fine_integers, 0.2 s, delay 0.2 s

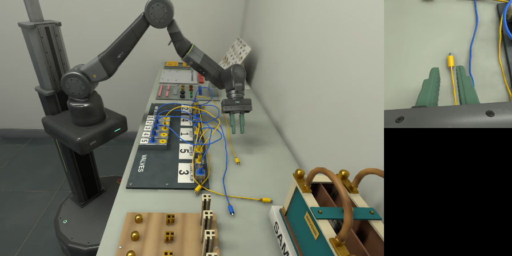R 690 223 107, 43 -51 -75, -79 -61 -4, 21. Camera 946 -493 570, -46 71 -53, 82 57 4
68967,22342,10746,24106,-12114,9457,2144

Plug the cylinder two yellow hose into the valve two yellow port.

70016,21259,5361,23618,-11544,9763,2144
